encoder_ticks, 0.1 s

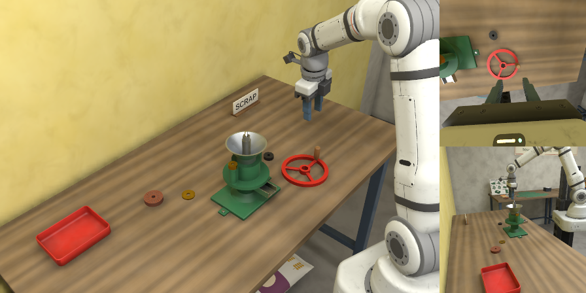R joints 101 20 103 -8 55 -26, -63 -500 1029, -12 -3 -99, -94 -32 12, 43. Torso joints 481. Base. Camera 644 321 1709, -35 -72 -60, -88 46 -3
3198,2271,3215,1962,2674,1755,43,481,0,0,2048

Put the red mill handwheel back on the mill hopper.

3256,2345,3210,2021,2629,1671,43,481,0,0,2048
